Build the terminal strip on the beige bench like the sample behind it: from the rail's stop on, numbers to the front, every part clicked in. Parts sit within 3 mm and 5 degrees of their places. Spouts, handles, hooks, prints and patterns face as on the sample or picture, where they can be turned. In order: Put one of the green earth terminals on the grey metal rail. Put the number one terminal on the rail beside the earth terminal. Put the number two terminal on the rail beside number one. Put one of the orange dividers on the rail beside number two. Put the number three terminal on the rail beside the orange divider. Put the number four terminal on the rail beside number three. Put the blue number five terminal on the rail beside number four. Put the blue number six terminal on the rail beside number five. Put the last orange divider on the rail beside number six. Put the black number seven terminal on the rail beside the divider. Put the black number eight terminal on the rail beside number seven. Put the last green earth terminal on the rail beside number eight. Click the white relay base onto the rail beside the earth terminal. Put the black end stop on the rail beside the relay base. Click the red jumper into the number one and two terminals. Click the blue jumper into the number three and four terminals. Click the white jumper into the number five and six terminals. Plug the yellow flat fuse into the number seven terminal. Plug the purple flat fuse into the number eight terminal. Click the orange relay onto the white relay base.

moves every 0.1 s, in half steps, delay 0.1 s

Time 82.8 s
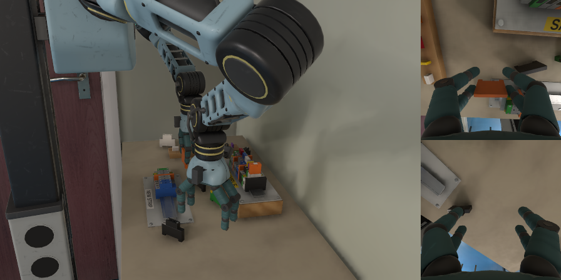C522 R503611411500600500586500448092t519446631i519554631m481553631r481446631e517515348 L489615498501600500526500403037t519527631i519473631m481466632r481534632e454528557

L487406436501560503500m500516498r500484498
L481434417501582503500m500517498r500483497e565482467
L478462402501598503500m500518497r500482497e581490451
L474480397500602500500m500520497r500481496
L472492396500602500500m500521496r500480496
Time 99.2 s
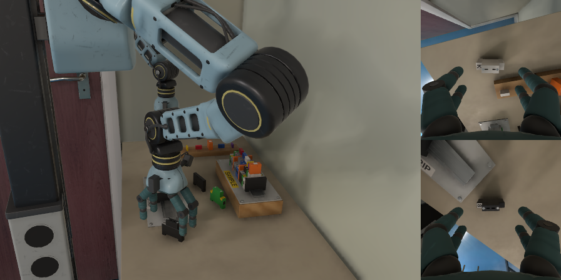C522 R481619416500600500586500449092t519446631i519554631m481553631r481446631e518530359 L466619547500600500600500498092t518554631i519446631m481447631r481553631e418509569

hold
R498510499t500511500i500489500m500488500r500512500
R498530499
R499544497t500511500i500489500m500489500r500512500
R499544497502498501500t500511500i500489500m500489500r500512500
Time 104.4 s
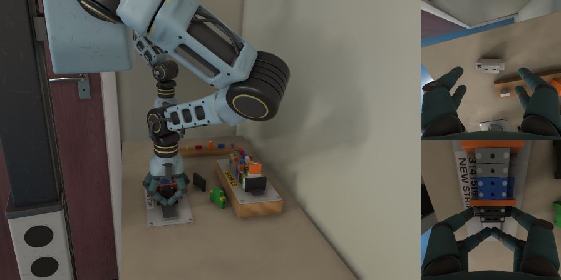C522 R477627449499600502598500521050t519469630i519535631m481506624r481494624e523538397 L466619547500600500600500498092t518554631i519446631m481447631r481553631e418509569

hold
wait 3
R501502498t500514497i500478496m500495498r500505498
R501504498t500501500i500501500m500501500r500501500
R501502498t500498500i500502500m500502500r500498500
R501496498t500496500i500504500m500504500r500496500
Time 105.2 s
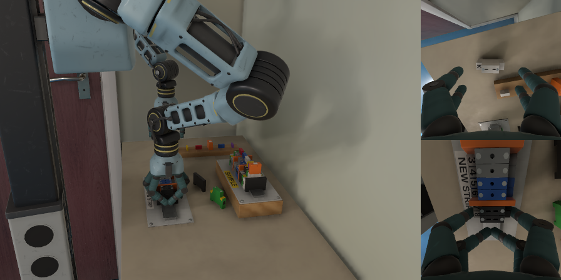C522 R477627449500600501598500522052t519468630i519536631m481506625r481494624e522538397 L466619547500600500600500498092t518554631i519446631m481447631r481553631e418509569

R501482498t500490501i500510500m500518504r500481504
R501466498500502500500t500477500i500522500m500537507r500463507
R509448500500512500500t500476500i500520500m500539506r500461506
R521436502500528500500t500488500i500511500m500531503r500468503
R541440508500552500500i500501499m500518500
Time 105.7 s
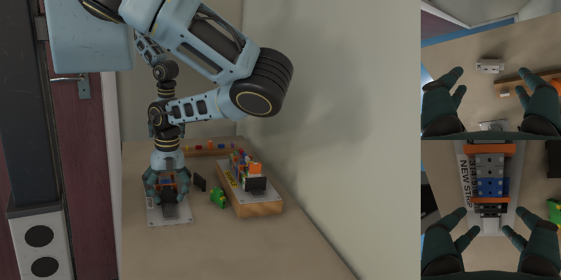C522 R477622449500600501598500520090t519448631i519553632m481535631r481466631e524536396 L466619547500600500600500498092t518554631i519446631m481447631r481553631e418509569

R558454511500576500500t500503500m500509499r500490499
R570472513498590499500r500495500
R577484512498596499500i500499500m500503500
R578494510498596499500
R578502510500594500500m500501500
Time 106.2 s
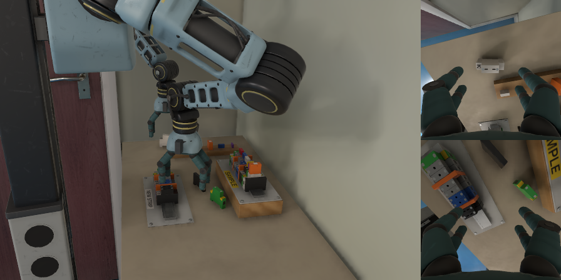C522 R490613452500600500594500467092t519446631i519554631m481553631r481446631e526533389 L466619547500600500600500498092t518554631i519446631m481447631r481553631e418509569

R575510509501584498500
R565518506501570498500
R546528504501544498500
R524534502501522498500
R509526500
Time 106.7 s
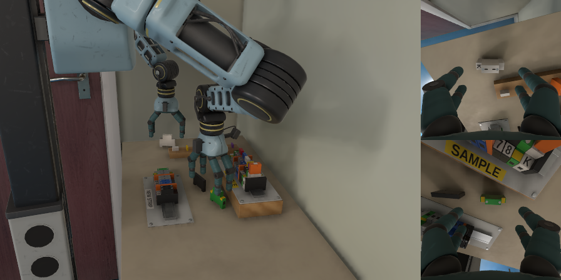C522 R505616454500600500559500420092t519446631i519554631m481554631r481446631e524535384 L466619547500600500600500498092t518554631i519446631m481447631r481553631e418509569

R501514498
hold
R497500496500500500500
hold
R499502497t500506500i500494500m500494500r500505500
R498520499t500512500i500488500m500488500r500511500
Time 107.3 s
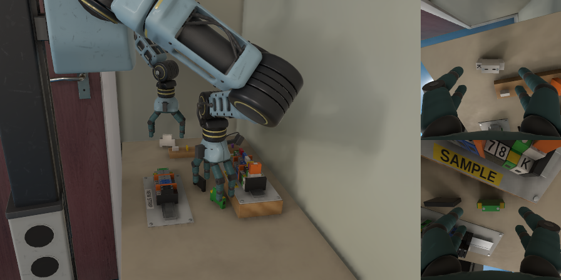C522 R506619454500600500557500418092t519446631i519554631m481554631r481446631e524536385 L466619547500600500600500498092t518554631i519446631m481447631r481553631e418509569

R498536499t500512500i500488500m500488500r500511500
R497544496t500512500i500488500m500488500r500511500
R497540496t500512500i500488500m500488500r500511500
R497528496t500512500i500488500m500488500r500511500
R499516497t500512500i500488500m500488500r500511500
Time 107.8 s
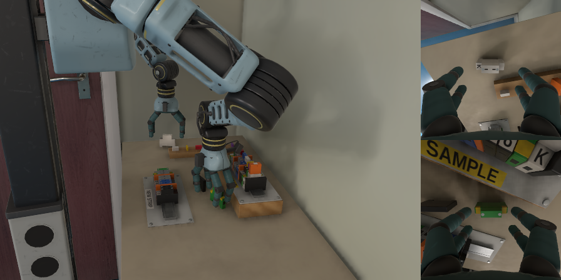C522 R506626454500600500557500418061t519462631i519540631m481539631r481459631e522539386 L466619547500600500600500498092t518554631i519446631m481447631r481553631e418509569

Rt500502500i500501500m500488500r500512500
Rt500499500i500501500m500495500r500512500
Rm500495500r500506500
Rt500501500m500499500
Rt500511498i500485498m500486496r500512496
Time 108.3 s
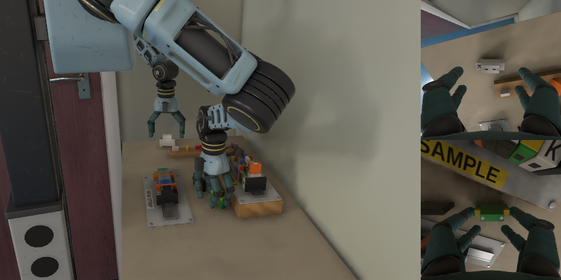C522 R506628454500600500557500418055t519466631i519538631m481527631r481473632e521540386 L466619547500600500600500498092t518554631i519446631m481447631r481553631e418509569

R498496499t500520495i500471493m500474490r500525490
R498482499t500525492i500461488m500466484r500533484
R499464497m500475487r500525487
R499438497t500526492i500459486m500484492r500515492
R496420495500496500500m500486493
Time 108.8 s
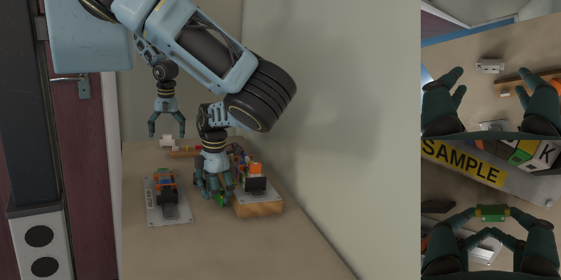C522 R506625454500600500557500418050t519470630i519536631m481505624r481494624e522539386 L466619547500600500600500498092t518554631i519446631m481447631r481553631e418509569

R479408493500472500500
R461410488500444500500
R439428483499418502500t500524493i500460487r500514493
R423452474499406502500
R412478469499400502500
